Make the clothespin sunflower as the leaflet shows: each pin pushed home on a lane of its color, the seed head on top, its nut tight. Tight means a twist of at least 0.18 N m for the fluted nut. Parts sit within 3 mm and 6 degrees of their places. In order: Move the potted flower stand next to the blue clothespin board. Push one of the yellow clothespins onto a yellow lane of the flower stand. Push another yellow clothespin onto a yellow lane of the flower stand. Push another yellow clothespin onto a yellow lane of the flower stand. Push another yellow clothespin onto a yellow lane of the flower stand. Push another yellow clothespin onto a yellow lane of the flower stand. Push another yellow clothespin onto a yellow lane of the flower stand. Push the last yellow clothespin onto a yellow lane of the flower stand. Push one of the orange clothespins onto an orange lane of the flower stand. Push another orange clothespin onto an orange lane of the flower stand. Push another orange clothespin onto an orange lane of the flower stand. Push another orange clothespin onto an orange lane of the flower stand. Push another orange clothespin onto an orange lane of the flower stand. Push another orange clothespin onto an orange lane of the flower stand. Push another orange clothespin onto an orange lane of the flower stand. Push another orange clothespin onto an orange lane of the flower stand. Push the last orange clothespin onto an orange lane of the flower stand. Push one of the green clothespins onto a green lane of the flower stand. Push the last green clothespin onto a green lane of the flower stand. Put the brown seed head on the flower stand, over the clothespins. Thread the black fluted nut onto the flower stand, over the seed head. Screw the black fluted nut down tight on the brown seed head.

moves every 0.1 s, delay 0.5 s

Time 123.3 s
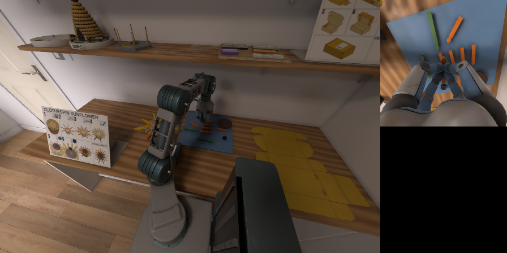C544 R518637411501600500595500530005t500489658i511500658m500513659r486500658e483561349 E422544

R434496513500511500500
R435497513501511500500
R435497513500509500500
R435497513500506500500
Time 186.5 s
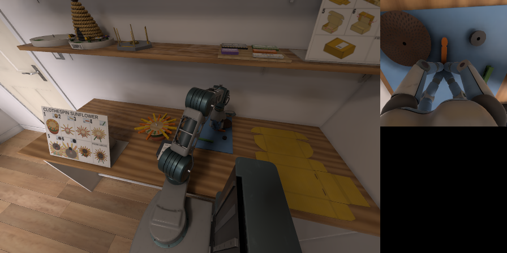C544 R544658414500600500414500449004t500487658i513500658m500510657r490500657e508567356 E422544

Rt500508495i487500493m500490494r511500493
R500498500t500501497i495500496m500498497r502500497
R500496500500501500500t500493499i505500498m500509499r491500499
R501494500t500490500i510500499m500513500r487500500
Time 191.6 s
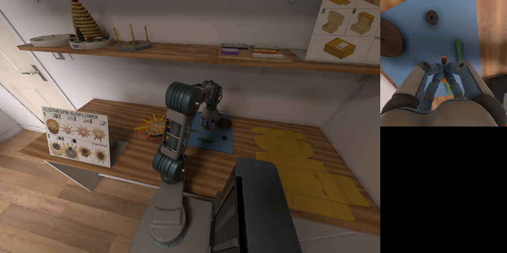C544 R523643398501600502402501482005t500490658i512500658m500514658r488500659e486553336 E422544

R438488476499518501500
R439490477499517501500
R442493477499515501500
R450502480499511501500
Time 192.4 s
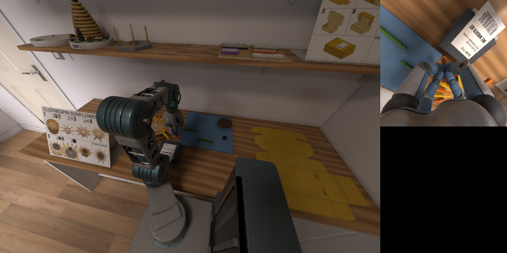C544 R473633379500600503405500532005t500490658i512500658m500514658r488500659e459549309 E422544

hold
R500500500
hold
Rt500512493i483500490m500481490r520500489
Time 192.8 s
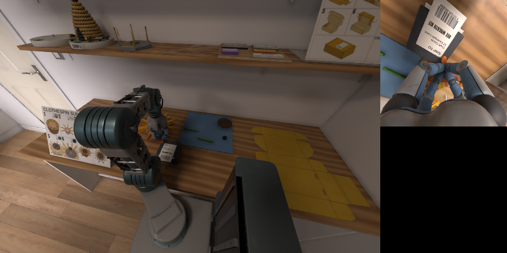C544 R456637372500600502409499542005t500490658i512500658m500514658r488500659e453550302 E422544

R499500502501500500500t500510494i485500491m500483491r517500490
R499500504t500509495i487500493m500485493r515500492
R498500506501500501500t500508496i489500494m500487494r513500493
R498500507t500507496i490500494m500488494r512500493
R497500509i491500495m500489494r511500494
R495500512t500506497m500490495
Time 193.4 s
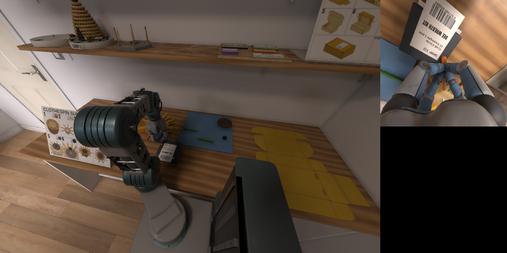C544 R455640371500600502409499542005t500490658i512500658m500514658r488500659e453549303 E422544

R495500513i492500496
R495500512r510500495
R496500511
R497500510m500491495
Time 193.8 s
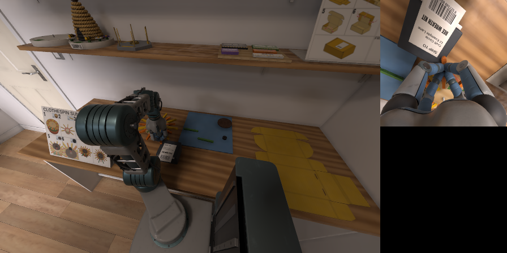C544 R454640374499600503409498542005t500490658i512500658m500514659r488500659e453549304 E422544

R498500506i493500496
R499500503
hold
hold
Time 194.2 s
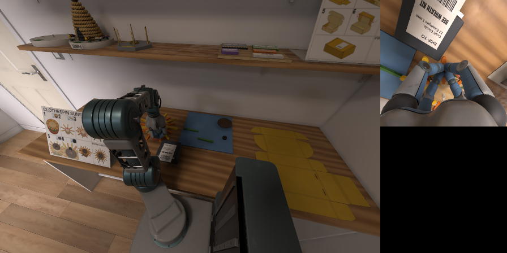C544 R452640379499600503409498542006t500490658i512500658m500514659r488500659e453549310 E422544

R499499501t500504498i494500497m500492496r508500496
R500496502t500497499i501500499m500499498r500500498
R502489503t500490500i509500500m500506499r492500499
R506482505500499500500t500487500i511500500m500509499r489500499
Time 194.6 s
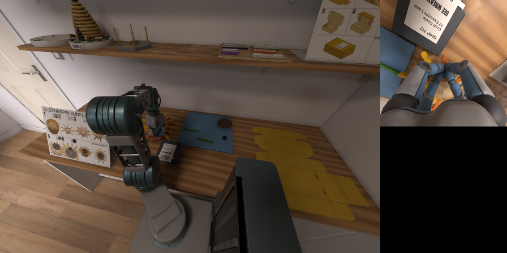C544 R451640382499600503409498542006t500490658i512500658m500514658r488500659e453549313 E422544

R520485512500493499500t500490500
R535492521500485499500
R547499528499477500500
R552504531499471500500
R554507532500469499500
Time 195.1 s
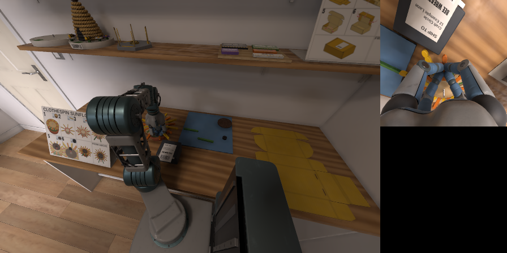C544 R452638382499600503409498542008t500487657i514500657m500514657r487500658e454549312 E422544

R554509532500469499500
R552516531500469499500
R548523530500470499500
R538530524500476500500
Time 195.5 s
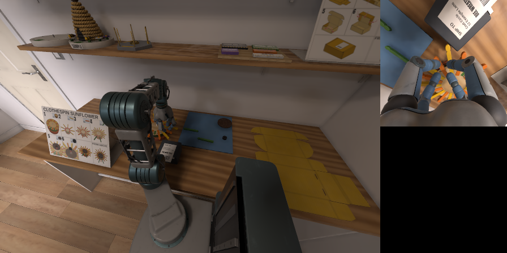C544 R465633391499600502402499522027t500477657i523500658m500523657r477500658e460549320 E422544

R528533517501483500500
R516529509501491499500
R506521504
R500511501
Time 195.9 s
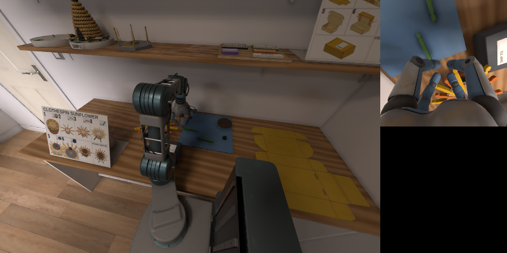C544 R488638404499600500403499476028t500477657i523500658m500523657r477500658e473552337 E422544

R499504500
hold
hold
R500507499t500505500i495500500m500496500r505500500
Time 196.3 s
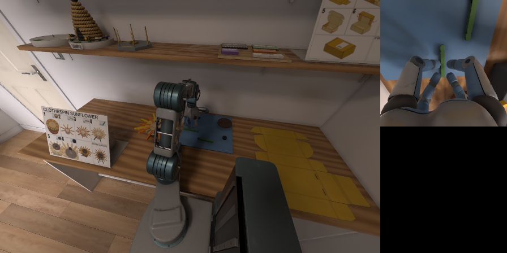C544 R501651412499600499413499451028t500477657i523500658m500523657r477500658e482558348 E422544

R500513499
R500511500t500505500i495500500m500496500r505500500
R500505500t500505500i495500500m500495500r505500500
Rt500505500i495500500r505500500
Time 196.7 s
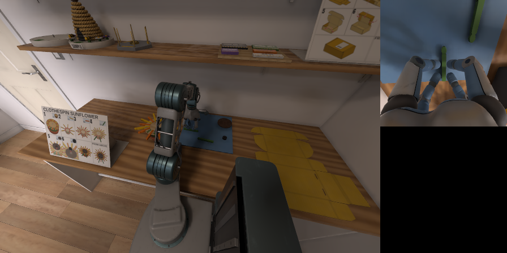C544 R501654412500600500413500451028t500477657i523500658m500523657r477500658e483558350 E422544

Rt500505500i495500500m500495500r505500500
R500500500t500505500i495500500m500495500r506500500
Rt500505500i495500500m500495500r506500500
Rt500501500i499500500m500495500r506500500
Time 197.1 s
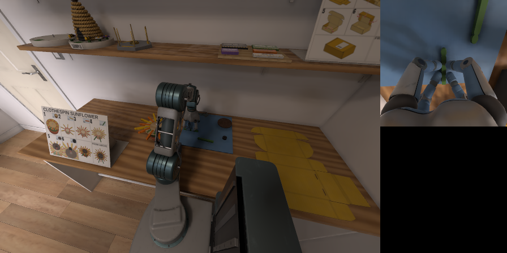C544 R501658412500600500413500451020t500481657i519500658m500520657r481500658e483559351 E422544

Rt500504498i494500497m500496498r505500497
Rt500508495i488500493m500489494r512500493
Rt500512493i481500489m500483489r518500488
Rt500513492i480500488m500481488r519500488
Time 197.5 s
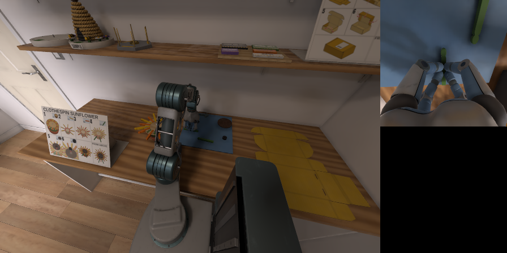C544 R501658412500600500413500451009t500486658i514500658m500515657r486500658e483559351 E422544

Rm500481489
R500499500
R500490500t500513493
R499478499
R492465493500505500500
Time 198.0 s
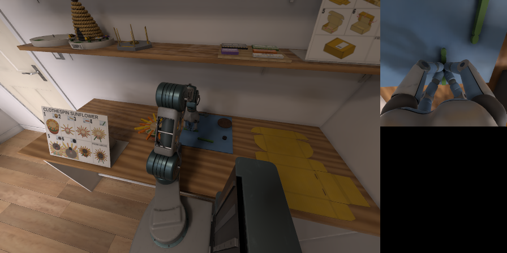C544 R501658412500600500413500451008t500487658i514500658m500514658r487500658e483559351 E422544

R482457486500513500500
R471458478500522500500
R462464471500529500500
R456474466499532500500
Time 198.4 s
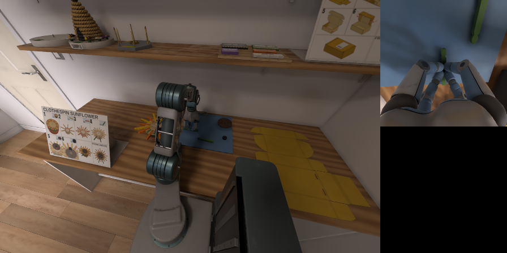C544 R501656412500600500413500451008t500487658i514500658m500514658r487500658e483559350 E422544

R452482463499533501500
R450490462499534501500
R450494460499534500500
R449497460499533500500
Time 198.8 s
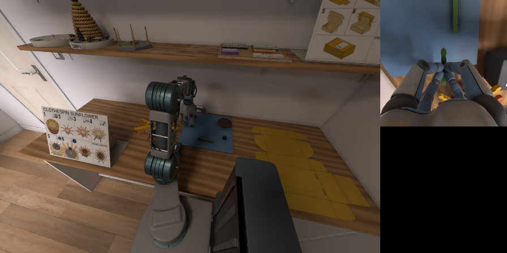C544 R494640407500600501406501467008t500487658i514500658m500514658r487500658e476553339 E422544

R450499461499533501500
R453501464499530501500
R459503468499525500500
R469510476499516500500
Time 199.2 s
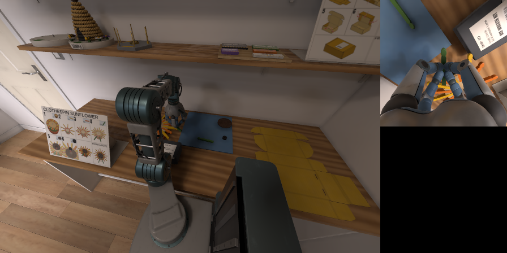C544 R474631392500600501401500515008t500487658i514500658m500514658r487500658e463549321 E422544

R478517484499508501500
R489521491499503501500
R495519496
R499511499500500500500
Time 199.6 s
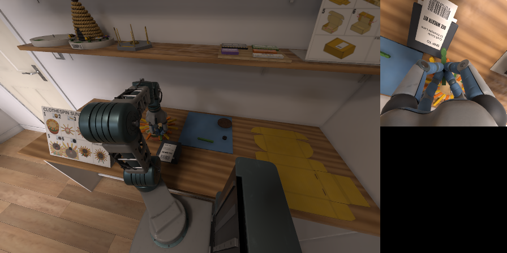C544 R453631375500600501419499559008t500487658i514500658m500514658r487500658e453549304 E422544

hold
hold
hold
R501500502500500501500t500512494i482500490m500483491r517500490
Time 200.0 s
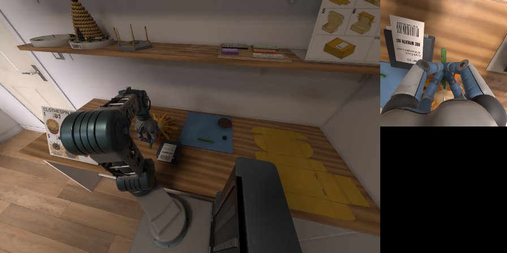C544 R443637367500600500430500572008t500487658i514500658m500514658r487500658e449549299 E422544

R501500505500499502500t500510495i484500492m500486492r515500492
R501500507t500509496i487500493m500488493r512500493
R500500508t500508496i488500494m500490494r511500494
R500500510t500507497i489500494m500491495r510500495
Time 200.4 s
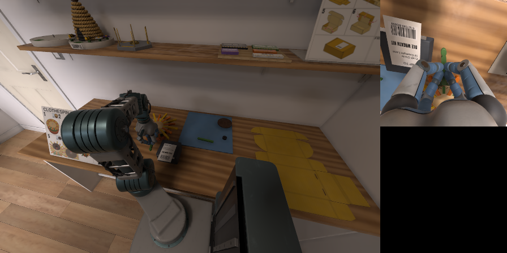C544 R443640367500600500430500572008t500487658i514500658m500514658r487500658e449549300 E422544

R500500512i490500495r509500495
R500500514t500506497m500492496
R500500514i491500495r508500496
R500500512m500493496
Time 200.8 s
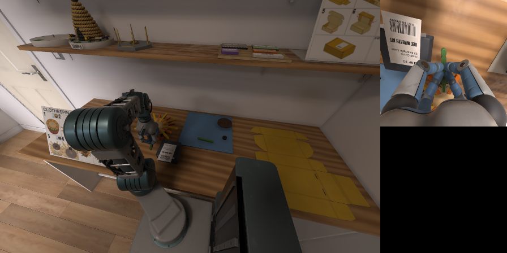C544 R443640369499600500430499571008t500487658i514500658m500514658r487500658e449549301 E422544

R500499510
R500499506501500500500t500505497i492500496
R500500504m500493497r507500496
hold
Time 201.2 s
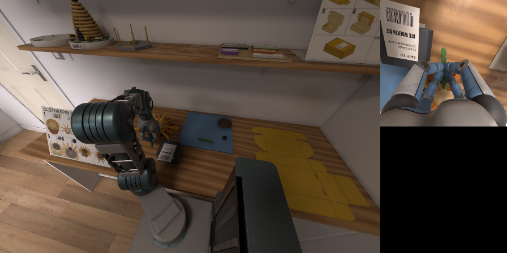C544 R443640374499600500430499571008t500487658i514500658m500514658r487500658e450549307 E422544

Rt500505498
hold
hold
R500499501t500504498i493500496m500495497r506500497
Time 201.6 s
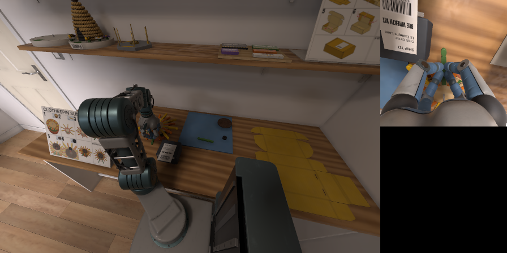C544 R443640378499600500430499571009t500487658i514500658m500515657r487500658e450549311 E422544

R500497501t500498499i500500498m500500498r499500498
R503491501t500492499i507500499m500507499r492500499
R508485501500502500500t500490500i509500500m500509500r490500500
R523487502500508500500
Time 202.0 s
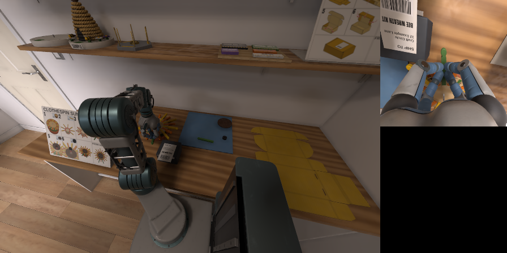C544 R443640378499600500430499571009t500487658i514500658m500515658r487500658e450549311 E422544

R539494505500516500500
R550501507499528500500
R553505507499538500500r499500500
R554507507499542500500
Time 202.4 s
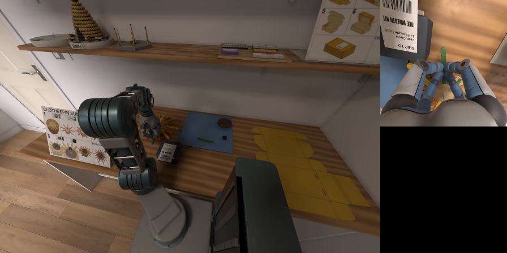C544 R444638379499600501430499571011t500485657i515500657m500515656r486500656e450549310 E422544

R554508507499543499500
R554510507499544499500
R554511507500544499500
R554512507500543499500
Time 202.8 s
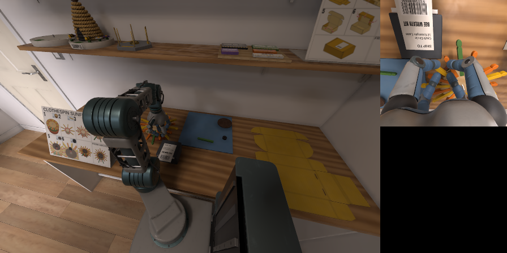C544 R459635381499600501449499586028t500477657i523500658m500523657r477500657e453549311 E422544

R553513507500543499500
R552515507500543499500
R552515506501540499500
R549515505501530499500
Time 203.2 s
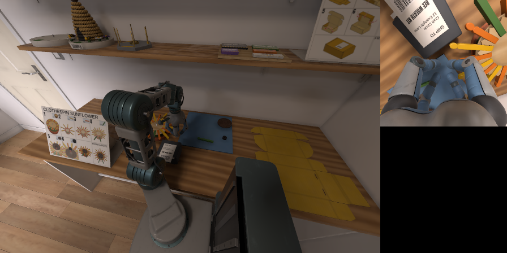C544 R482639383499600500511501599028t500477657i523500658m500524657r477500657e460550320 E422544

R542514505500519499500
R526515504500509500500
R512516502
R503510500
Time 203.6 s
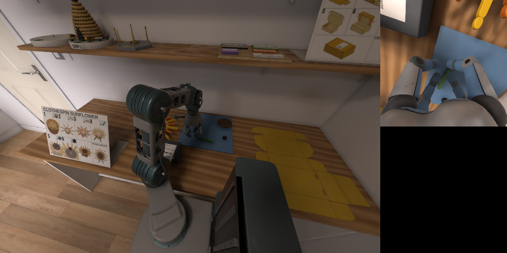C544 R505645387499600499569501572028t500477657i523500658m500524657r477500657e471552330 E422544

hold
R500500500
hold
R500501500t500505500i494500500m500495500r505500500
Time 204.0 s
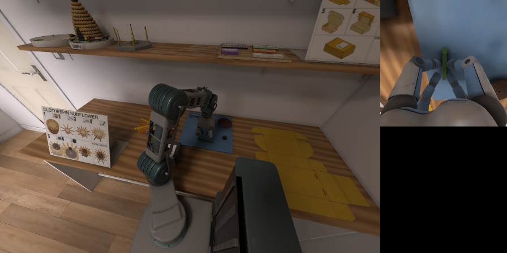C544 R522651389499600499589501546028t500477657i523500658m500524657r477500657e482555338 E422544

R499507500
R499512500500501499500t500505500r505500500
R500510500t500505500i494500500m500495500r505500500
R500505500t500505500i494500500m500495500r505500500
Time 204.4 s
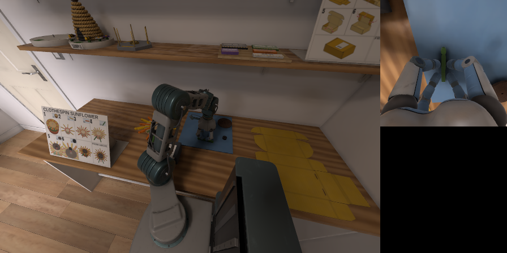C544 R523654389500600500589500546028t500477657i523500658m500524657r477500657e484556339 E422544

Rt500505500i494500500m500495500r505500500
R499501500t500505500i494500500m500495500r505500500
Rt500501500i494500500m500495500r505500500
Rt500500499i499500499m500495500r501500500
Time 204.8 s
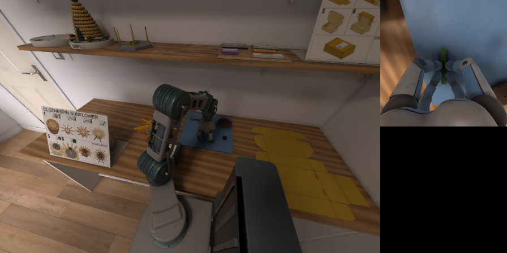C544 R523657389500600500589500545018t500482658i518500658m500519657r481500657e484557340 E422544

Rt500505498i493500497m500496498r505500498
Rt500509495i487500492m500490493r512500493
Rt500514493i480500488m500483489r519500489
Rt500515492i479500487m500482489r520500488
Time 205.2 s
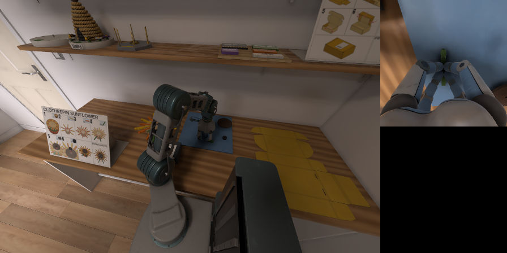C544 R523658389501600500589499545009t500486658i513500659m500514658r486500658e484557340 E422544

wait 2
R499489499
R494477499500499500500
R479466497500496500500
R462463495500491500500
R448465493500485500500
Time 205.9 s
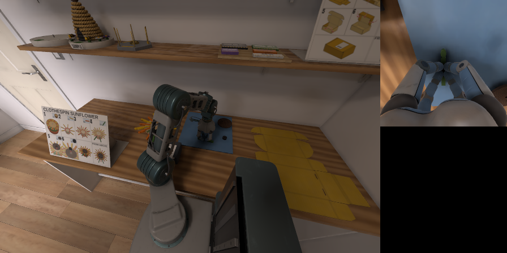C544 R523658389500600500589500545008t500486658i513500659m500513658r486500658e484557340 E422544

R441470492500479500500
R437478492499476500500
R434484492499475500500
R433489491499475501500
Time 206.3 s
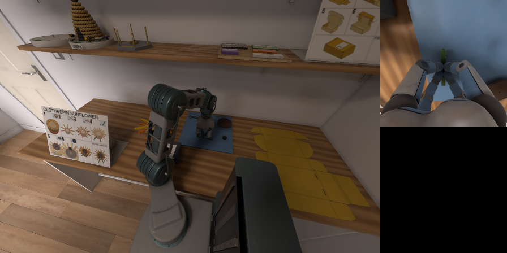C544 R519649388500600500588499548008t500486658i513500659m500513658r486500658e479554336 E422544

R433492491500475501500
R433495491500475500500
R432496491499475500500
R432497492499475501500
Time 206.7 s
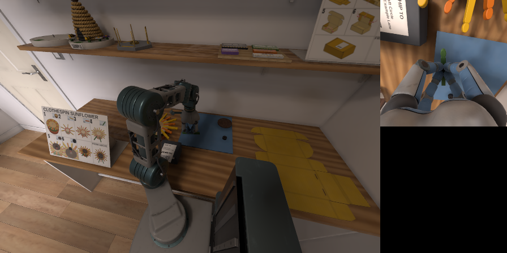C544 R492636385501600501568499574008t500486658i513500659m500513658r486500658e460550320 E422544

R434497492500476501500
R434498491500477500500
R437500491500480500500
R448507493500487501500
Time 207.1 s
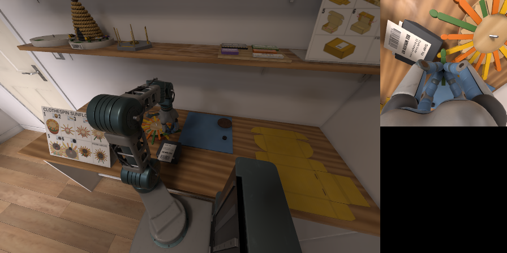C544 R466633381501600501540498591008t500486658i513500659m500513658r486500658e452549312 E422544

R461515495500493501500
R478519498
R491520499
R499513500
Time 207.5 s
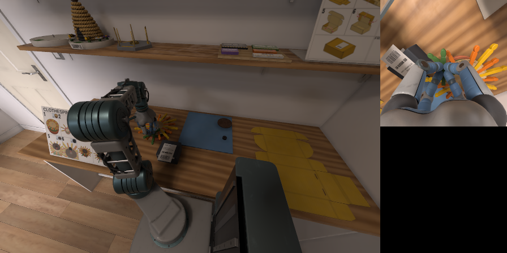C544 R437631378501600501505499600008t500486658i513500659m500513658r486500658e446549308 E422544

hold
hold
hold
R501500502t500512494i482500490m500485492r517500491
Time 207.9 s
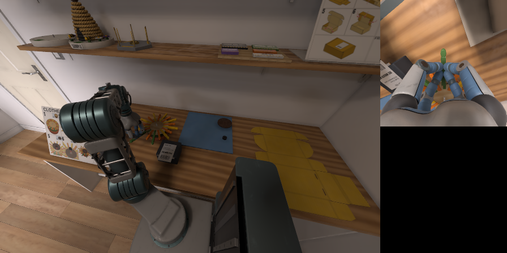C544 R420637375501600501492499600008t500486658i513500659m500513658r486500658e441550309 E422544

R502500504499500500500t500511495i484500492m500487493r514500492
R504500505t500510495i486500492m500489494r513500493
R506500506t500509496i487500493m500490495r511500494
R507499508t500508496i488500494m500491495
